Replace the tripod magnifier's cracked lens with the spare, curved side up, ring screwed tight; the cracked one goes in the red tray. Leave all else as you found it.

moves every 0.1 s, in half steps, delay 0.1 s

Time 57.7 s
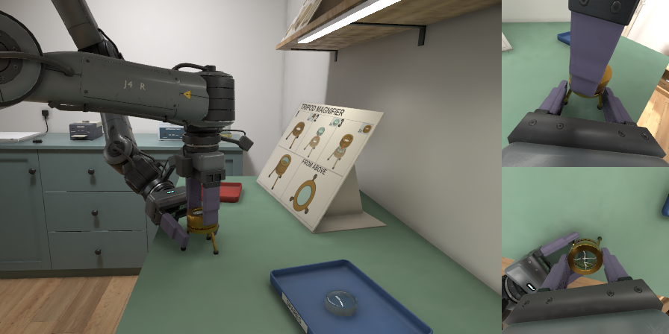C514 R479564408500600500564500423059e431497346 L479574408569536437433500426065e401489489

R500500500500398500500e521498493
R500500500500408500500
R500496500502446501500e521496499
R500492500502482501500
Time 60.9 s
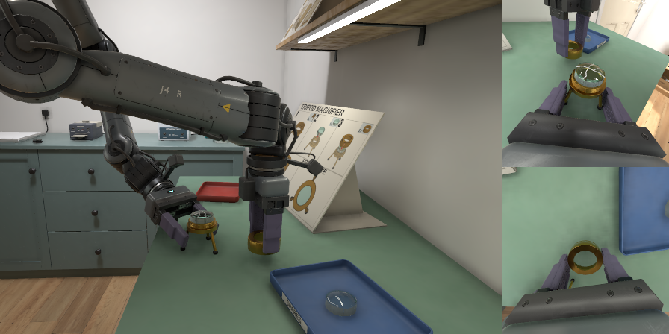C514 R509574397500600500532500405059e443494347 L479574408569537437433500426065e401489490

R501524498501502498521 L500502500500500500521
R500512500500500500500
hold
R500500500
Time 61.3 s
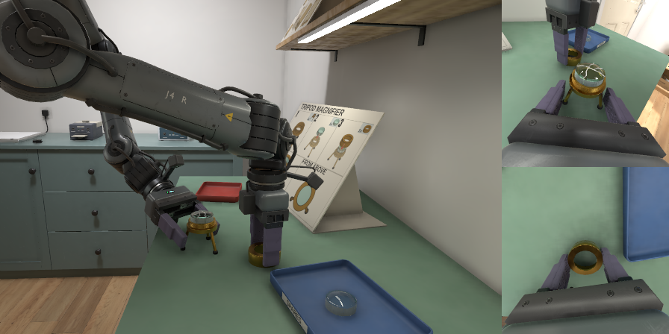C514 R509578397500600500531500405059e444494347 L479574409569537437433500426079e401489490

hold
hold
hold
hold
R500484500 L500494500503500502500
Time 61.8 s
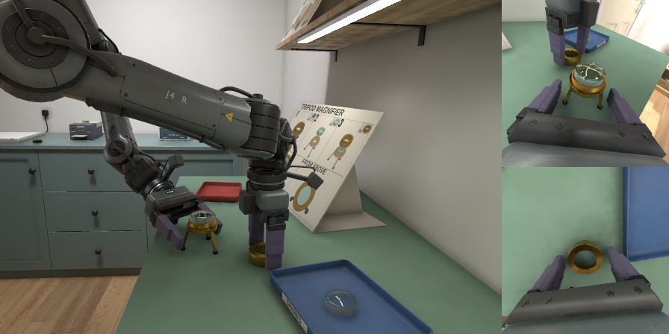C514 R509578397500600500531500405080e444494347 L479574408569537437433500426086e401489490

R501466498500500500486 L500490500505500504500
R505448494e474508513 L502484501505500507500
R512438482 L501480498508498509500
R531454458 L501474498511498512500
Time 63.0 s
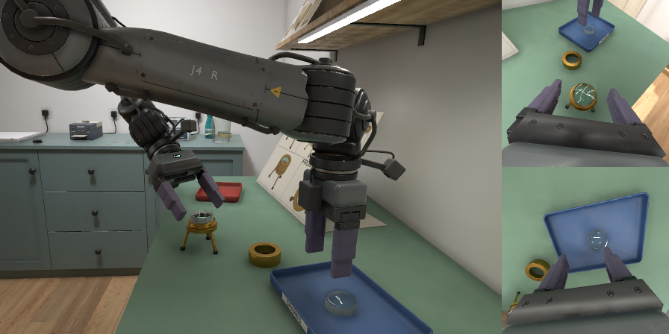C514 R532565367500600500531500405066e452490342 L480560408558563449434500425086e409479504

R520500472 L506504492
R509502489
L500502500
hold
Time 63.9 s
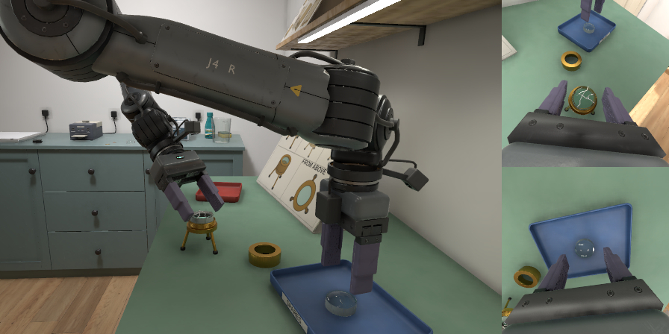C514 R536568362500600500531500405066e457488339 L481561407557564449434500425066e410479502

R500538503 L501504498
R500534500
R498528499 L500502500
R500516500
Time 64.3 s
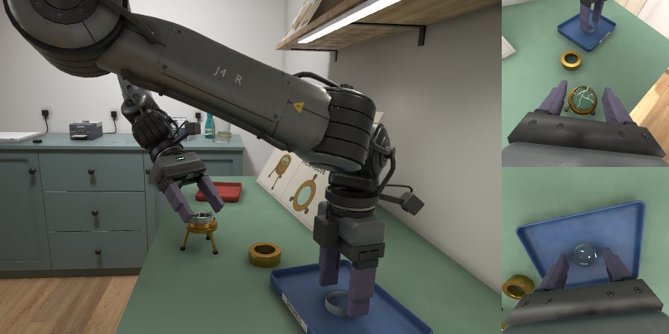C514 R536576362500600500531500405066e460486338 L481561406557564449434500425066e410480502

hold
hold
R498500499500500500473 L500500500500498500473
hold
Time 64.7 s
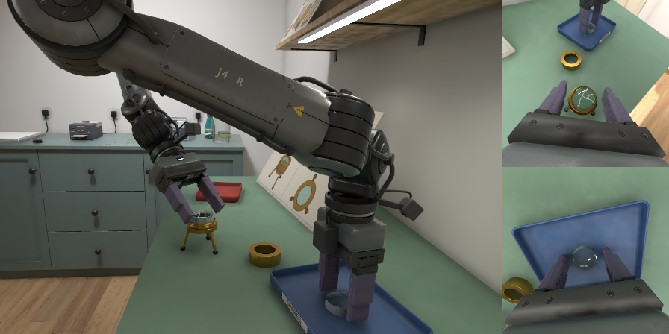C514 R536577362500600500531500405066e461486338 L481562406557564449434500425066e411480501

R500500500 L500500500
hold
hold
L500500500500500500493
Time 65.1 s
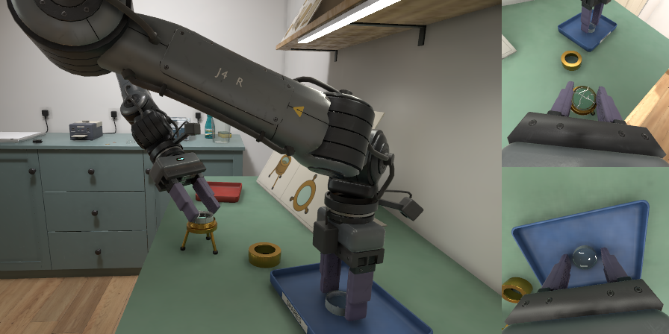C514 R536577362500600500531500405050e461486338 L481562406558564450434500425043e410480501

hold
R500500500500500500493
hold
hold
R499482502 L500484500
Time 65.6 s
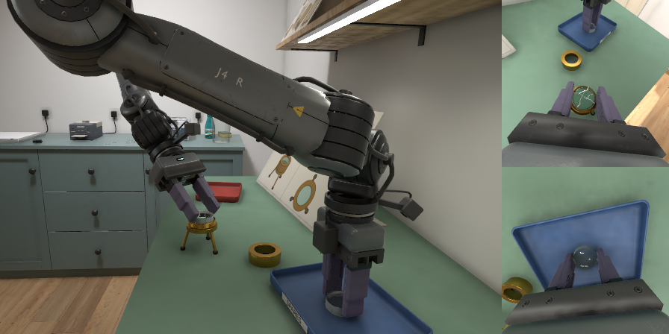C514 R536577362500600500531500405043e461486338 L481562406558564450434500425043e410480501

R498462503e481510505 L499470504
R489442514e467518512 L501468521
R472434526e457524522 L501478544
R449450541e444530532 L502492571
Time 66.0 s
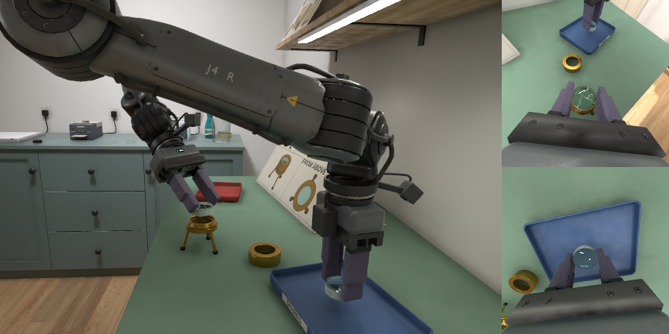C514 R535569363500600500531500405043e456488339 L481557408558564450434500425043e410478505

R429472556 L503504589
R421484567 L501510598
R419486569 L502510599
R421486567 L502510599
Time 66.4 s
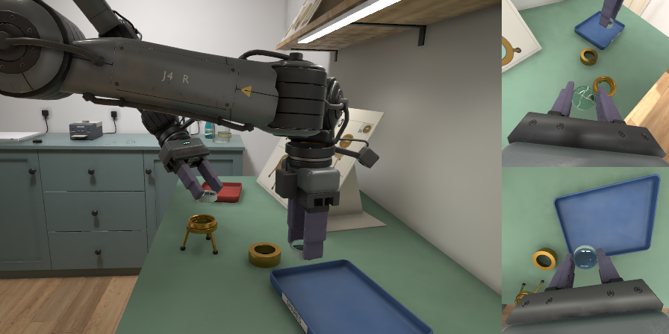C514 R519561376501600500531500405043e439495348 L481557429558564450434500425043e404470518

R422484566 L501510598
R423484567 L502510599
R423486567 L504510601
R422486566 L502510599
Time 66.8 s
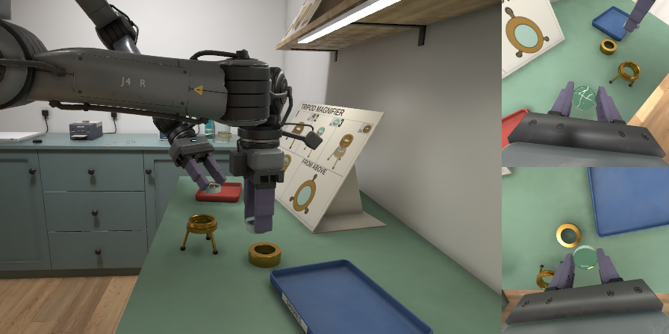C514 R503558389501600500531500405043e428497352 L482559448558564450434500425043e400466525

R422490566 L501512598
R427502562 L501510598
R438514552 L504508598
R456518536 L506508592
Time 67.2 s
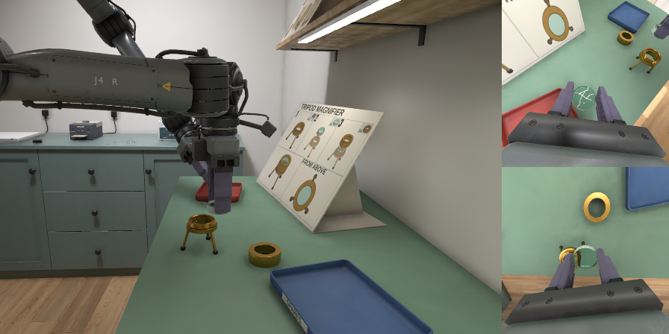C514 R484557404501600500531499405043e418498351 L482561473558564449434500425043e395460531

R474516523 L503508579
R488510511 L502508558
L501504537
R500500500 L502502517
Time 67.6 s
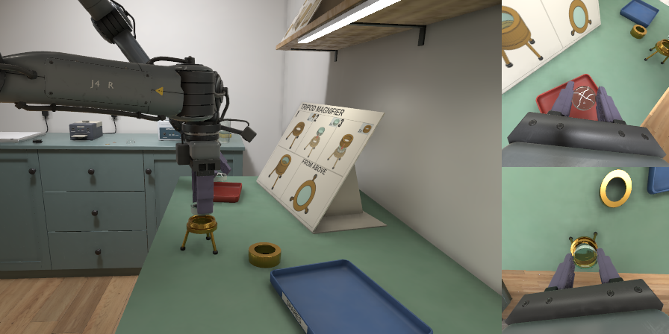C514 R479559408500600500531500405043e419498349 L482563488558564449434500425043e394458532

L501500506
hold
hold
R500508500 L500518503
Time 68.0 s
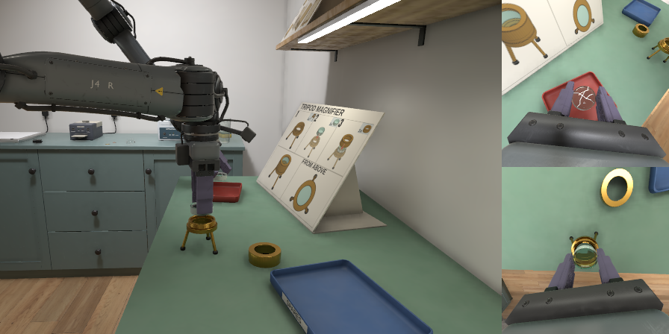C514 R479559408500600500531500405043e419498349 L482563490558564450434500425043e394458532

R500518500 L500536503
R501518498 L500544497
R500514500 L500540497
R499512502 L499530502
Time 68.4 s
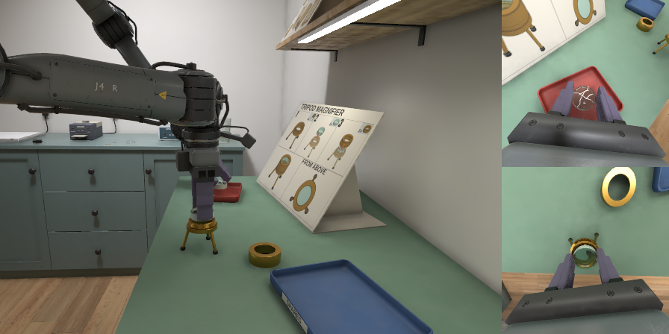C514 R479563409500600500531500405043e422498347 L482572490558564449434500425043e397464527

R500510500 L499522502
R500506500
hold
L500500500
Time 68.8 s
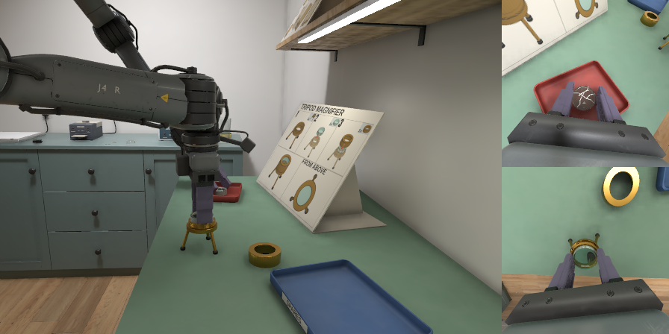C514 R479564409500600500531500405043e423498346 L482575490558564450434500425043e398466525

hold
R500502500500500500517 L500500500500500500517
hold
hold
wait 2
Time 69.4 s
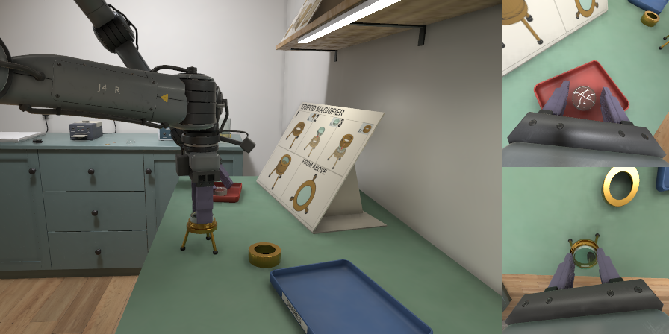C514 R479564409500600500531500405051e423498346 L482575490558564450434500425060e398466525

hold
R500498500 L500498500
R500492500 L500484500
R500484500 L500466497500500500530
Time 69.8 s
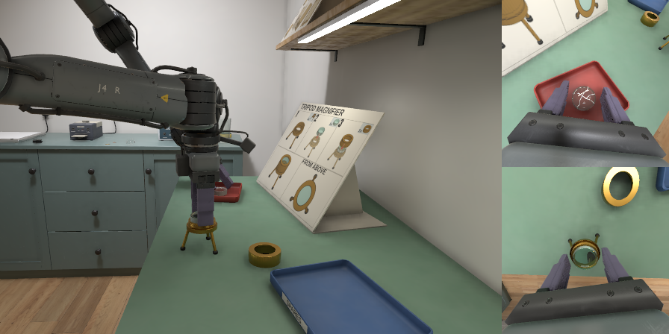C514 R479564408500600500531500405060e423498346 L482574490558564450434500425060e398466525

R502476501 L497448485498500499500e489464530
R503470500500500500520 L493442461497502498500
R516472493 L487464430494502495500
R532480485 L483492407492500491500
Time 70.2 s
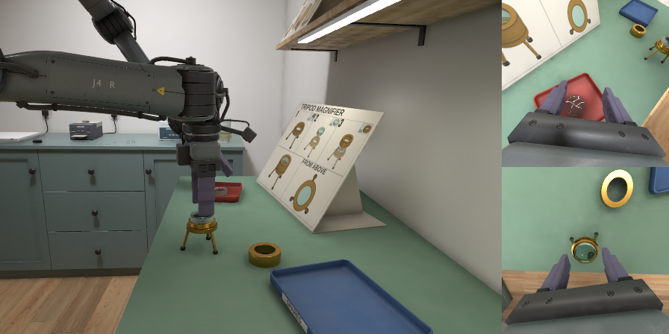C514 R480559409500600500531500405060e420498349 L481563484559563448434500425072e395459531

R546492481 L481506395490500490500
R552504480 L483506397490500490500
R555508480 L482508401492500491500
R553512478e532500498 L482508398492500491500
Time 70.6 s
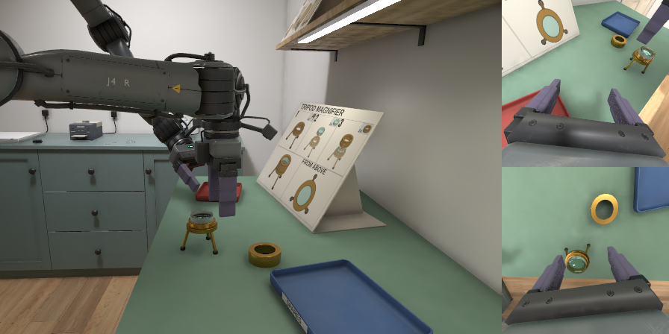C514 R490558405500600500531500405080e423497353 L477564462563555444434500425090e393465527

R552514477e535498495 L482506398492500491500
R550516479e540494491 L480506400492500491500
R548518482 L482506401490500490500
R541520484 L482508401492500491500
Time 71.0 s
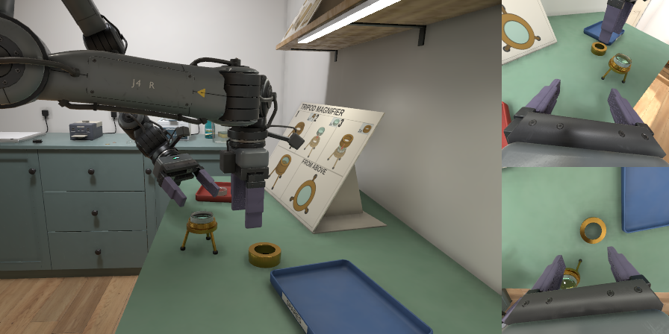C514 R503562400500600500531500405080e433496351 L473566437567545441434500425090e393477515

R531520487 L480506407493500492500
R525516492 L484506418493500492500
R517512495 L488504442495500493500
R510506498 L493502464
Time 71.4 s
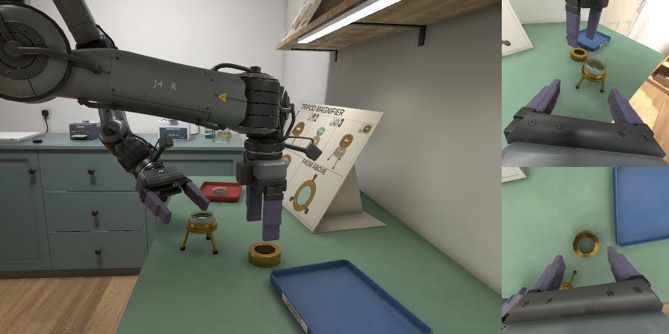C514 R508565397500600500531500405080e440495349 L470567419569538439434500425090e392485505

R506502499 L497500485498500499500
R503502500 L499502494
hold
hold
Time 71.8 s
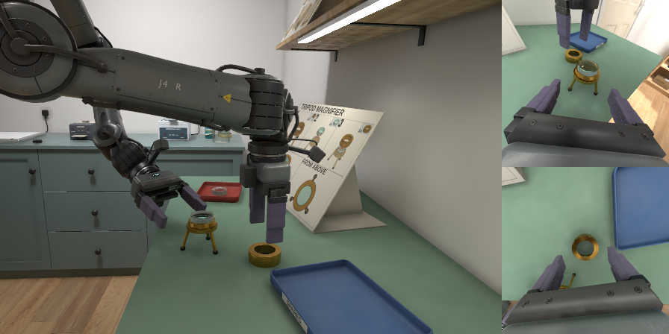C514 R509566397500600500531500405080e440495349 L470567417569538439434500425090e392486503

hold
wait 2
R500512500 L506506492
R500524500 L518512484
R501532498 L526516474
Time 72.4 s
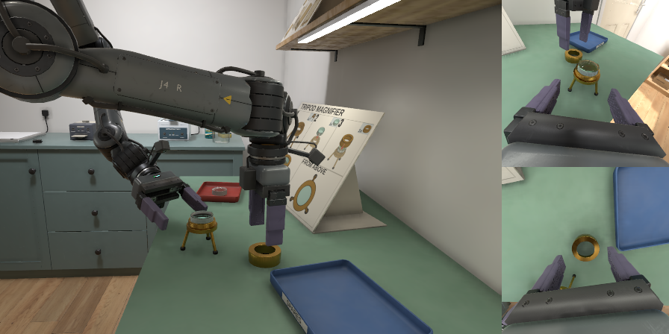C514 R509568398500600500531500405080e441495349 L471568416569538439434500425090e393486502

R503534500 L528520474
R502532501 L525520479
R500528500 L521516483
R500524500 L516514487
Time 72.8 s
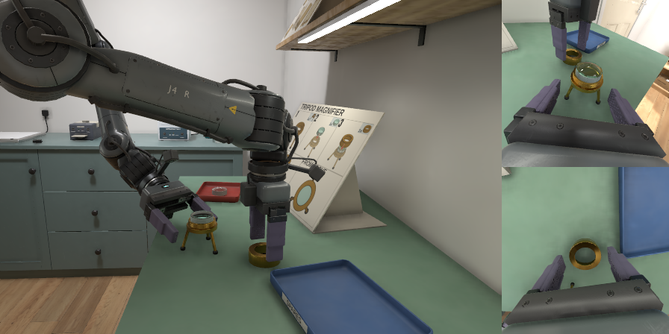C514 R509575397500600500531500405080e445494346 L476572411569537439434500425090e397489494

R500518500 L513510487
R500510500 L508506493
L503502500
hold
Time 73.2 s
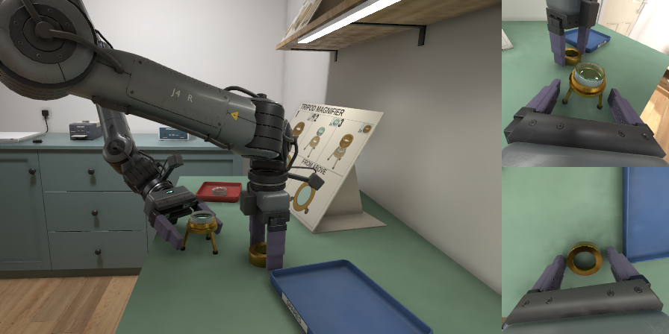C514 R510578397500600500531500405080e446493346 L479574409569538439434500425090e399490489

R499500502500500500467 L500500500500500500464
hold
R500500500
hold
hold
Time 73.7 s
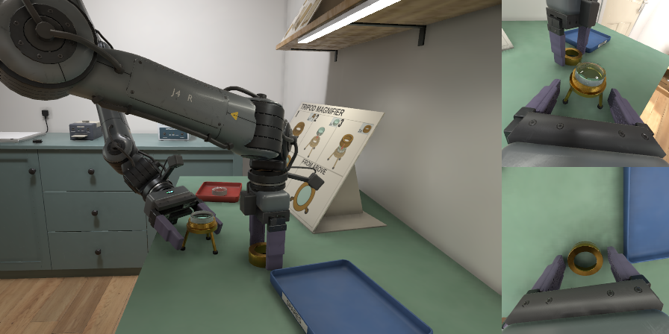C514 R510578397500600500531500405071e446493346 L479574409569538439434500425081e399490489

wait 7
R499500502
hold
hold
hold
R500484500500496500500
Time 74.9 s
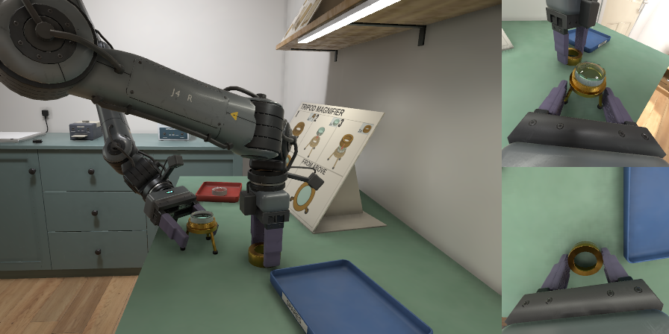C514 R509578398500600500531500405059e446493346 L479574409569538439434500425066e399490489

R499464502500490500500
R499438504500482500500
R496422505499476502500e471510530
R481428508499470502500
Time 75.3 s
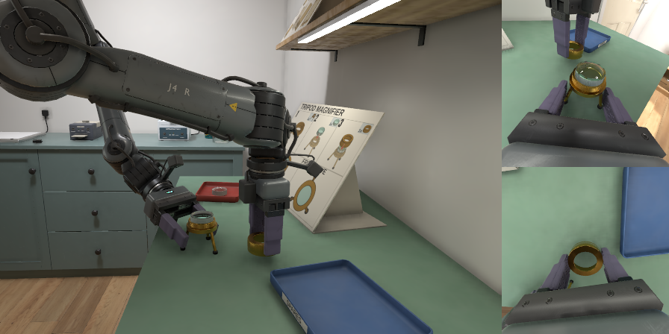C514 R509571398501600500538500408059e444494347 L479574409569538439434500425066e399490489

R460444514499466502500
R447462519500466500500
R437480524500464500500
R429492528499464502500
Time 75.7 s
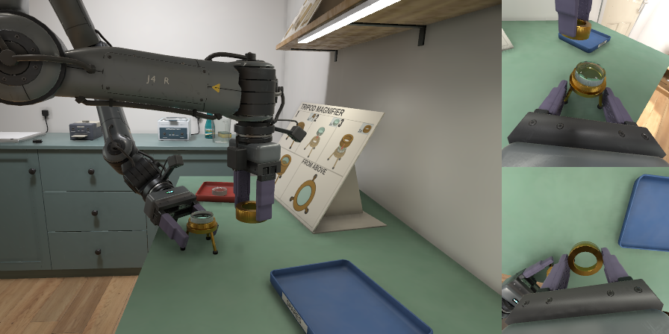C514 R502558401501600500559500420059e434496355 L479574409569538439434500425066e399490489

R426498528499464502500
R426500528500466500500
R436504526500470500500e462504487
R457516519502480501500e487502474
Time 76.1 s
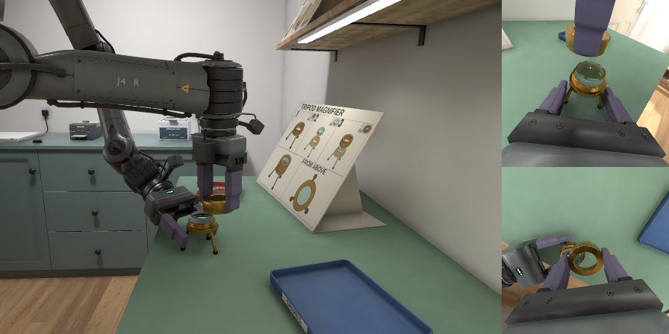C514 R485557406501600500579499439059e424497356 L479574409569538439434500425066e399490489

R477528510502490501500e516500464
R493530502500496500500e526500467
R499524502e524500476
R500518500e522498482
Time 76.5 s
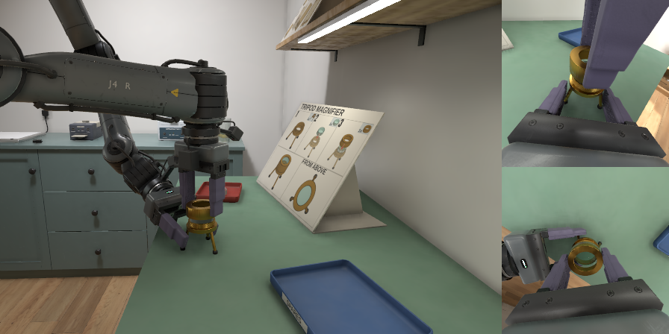C514 R479562409500600500585500447059e426498348 L479574409569538439434500425066e399490490

R500516497e521496483
R500510500
hold
hold
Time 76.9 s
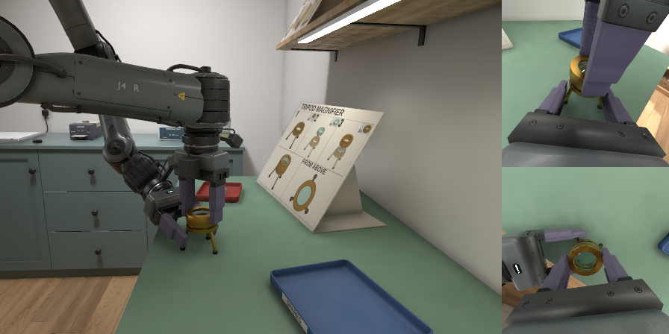C514 R479565409500600500585500447059e429497346 L479574409569538439434500425066e399490490

R500502500500540500500
R500502500500582500500
R500502500500598500500
R500502500500604500500
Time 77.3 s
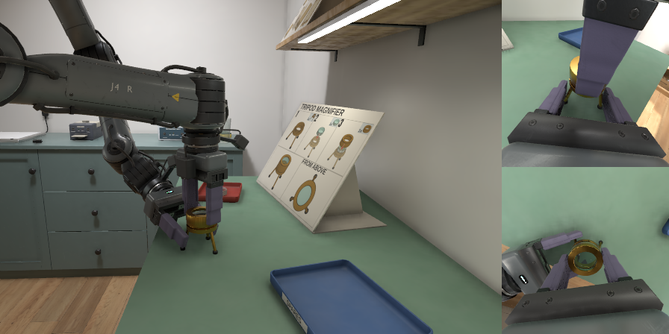C514 R479565409500600500566500425059e426498346 L479574409569538439434500425066e399490490

R500502500500606500500
R500502500500606500500
R500502500500608500500
R499502502500608500500
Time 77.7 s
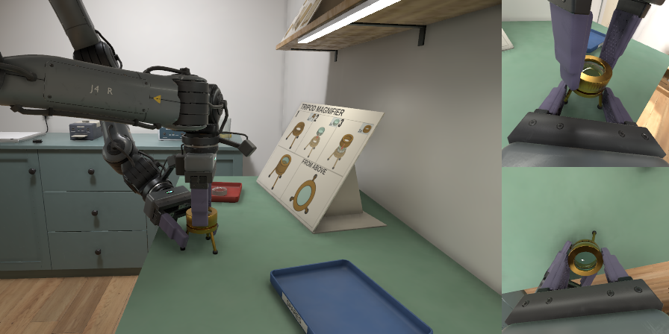C514 R479565409501600500483500402059e419498345 L479574409569538439434500425066e399490490

R499502502500606500500
R499502502502606501500
R499502502502606501500
R499502502502606501500
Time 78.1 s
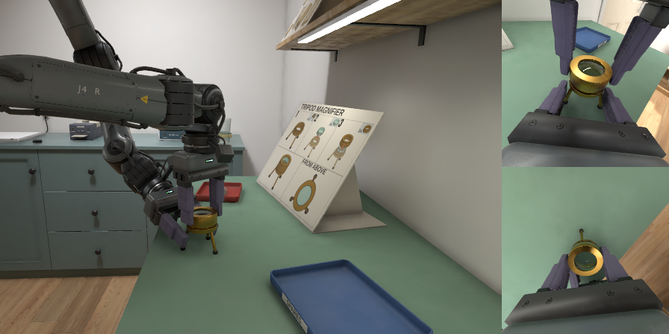C514 R479565409500600500423500436059e417498344 L479574409569538439434500425066e399490490

R499502502500608500500
R499502502500608500500
R499502502502606501500
R500502503500606500500
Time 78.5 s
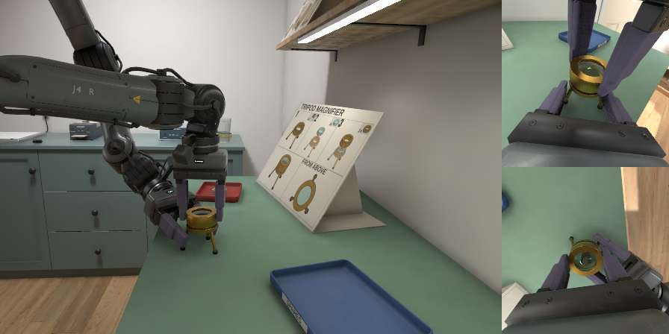C514 R479565409500600500401500512059e416498345 L479574409569538439434500425066e399490490

R500502503500608500500
R500502503501608498500e500500523
R500502503501606498500
R502502501500606500500
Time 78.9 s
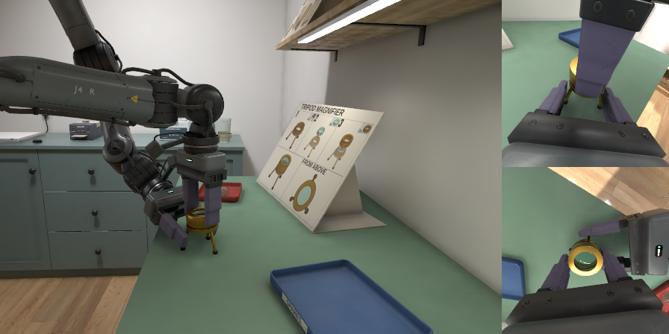C514 R479565409500600500440500580059e416498348 L479574409569537439434500425066e399490490

R502502501502606501500
R502502501501606498500
R502502501500602500500
R502504501500592500510
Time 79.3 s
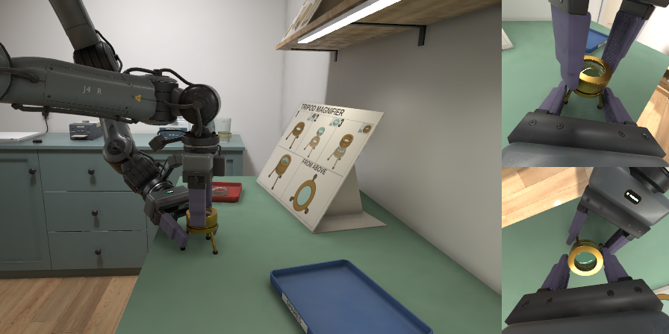C514 R479565409500600500524500597059e417498355 L479574409569537439434500425066e399490490

R500504500500556500509
R500504500500522500500
hold
R499500502502494501500
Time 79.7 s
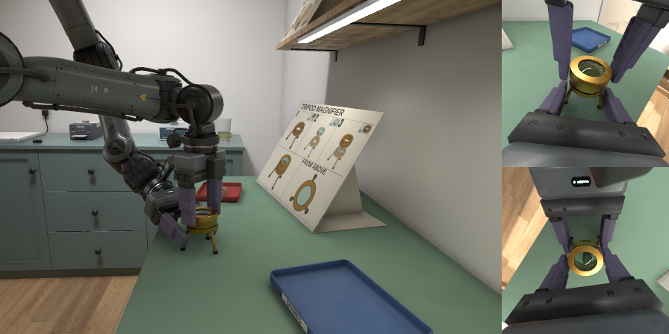C514 R479565409500600499556500583068e417497358 L479574409569537439434500425066e399490490

R499500502502460501500
R500500500500424500500
R498500499500402500500
R498500499500396500500
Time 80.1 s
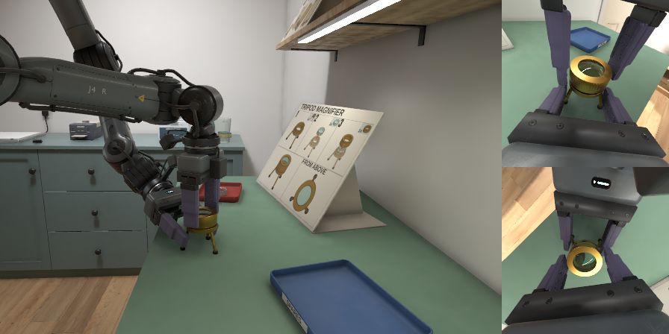C514 R479565409500600500519500598068e417498353 L479574409569537439434500425066e399490490

R498500499500396500500
R501498498502398501500
R501500498502398501500
R500500500503396500500
